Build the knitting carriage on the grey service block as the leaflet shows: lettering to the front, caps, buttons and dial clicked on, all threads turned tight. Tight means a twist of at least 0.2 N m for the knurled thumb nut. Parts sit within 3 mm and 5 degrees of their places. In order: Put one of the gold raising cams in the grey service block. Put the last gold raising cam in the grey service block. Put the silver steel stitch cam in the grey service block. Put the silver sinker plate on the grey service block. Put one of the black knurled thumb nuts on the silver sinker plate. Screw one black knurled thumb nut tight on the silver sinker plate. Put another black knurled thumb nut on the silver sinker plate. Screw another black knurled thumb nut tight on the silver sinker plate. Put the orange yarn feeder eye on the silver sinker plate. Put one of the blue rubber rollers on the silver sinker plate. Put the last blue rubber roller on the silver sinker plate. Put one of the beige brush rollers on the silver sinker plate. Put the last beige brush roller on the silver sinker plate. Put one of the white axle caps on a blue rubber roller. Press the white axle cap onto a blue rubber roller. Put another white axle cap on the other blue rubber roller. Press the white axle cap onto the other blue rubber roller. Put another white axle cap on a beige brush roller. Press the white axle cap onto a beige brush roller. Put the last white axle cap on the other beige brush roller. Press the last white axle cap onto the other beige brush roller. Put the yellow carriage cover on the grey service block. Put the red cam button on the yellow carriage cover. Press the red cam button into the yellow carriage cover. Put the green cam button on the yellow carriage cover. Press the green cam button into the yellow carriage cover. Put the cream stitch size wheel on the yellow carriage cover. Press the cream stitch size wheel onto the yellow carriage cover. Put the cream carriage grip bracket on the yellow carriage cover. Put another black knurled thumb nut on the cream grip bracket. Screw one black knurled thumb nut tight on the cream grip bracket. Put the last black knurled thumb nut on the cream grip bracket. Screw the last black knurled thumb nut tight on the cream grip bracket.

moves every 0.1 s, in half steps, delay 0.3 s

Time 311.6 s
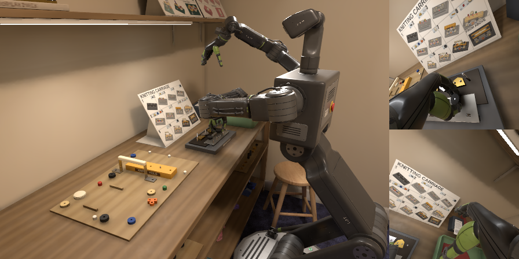C522 R520550608500600500418500558096t515488623i521606624m504606625r487607622l472604602e607535610 L528631575500600499599500487018t516470624i524437625m506436625r490460558l479460553e514579506

L504498500500544500500t496475490m500510495r499499499e475486472
L503498498500528500500t495475490i499514495m500511495r499499499
Lt494474489m499513494
L501496497502502499500t494472489i498514495m499514494
Lt493473489
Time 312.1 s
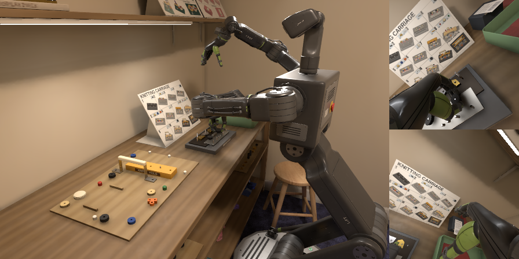C522 R520550608500600500418500558096t515488623i521606624m504606625r487607622l472604602e608535610 L528631576500600499585500448016t521469624i523438625m506437625r490458557l478459551e507576499

L500496496500502500500
L500498496500516500500t492475490i498513496
L500498496500530500500
L500496496500536500500t490477491i498511496m501512495
L501498497502536499500t489478491
